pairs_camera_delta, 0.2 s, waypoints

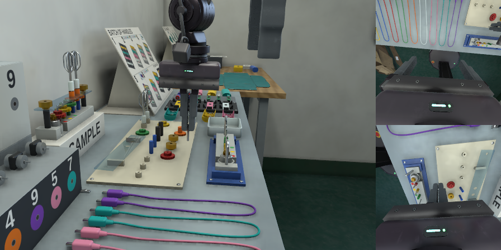R 1 -2 653, -3 96 29, -100 -6 8, 2. L 85 -94 382, -2 96 29, 9 -29 95, 110. Base. Camera 1082, 2 -96 -29

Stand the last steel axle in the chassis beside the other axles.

R: position x=+43 y=-18 z=+22 rotation rx=+0.1 ry=+0.1 rz=-0.4 grip=-2 | L: position x=+0 y=+0 z=+0 rotation rx=-0.1 ry=+0.0 rz=+0.0 | base forward=+0 left=+0 turn_left=+0.0
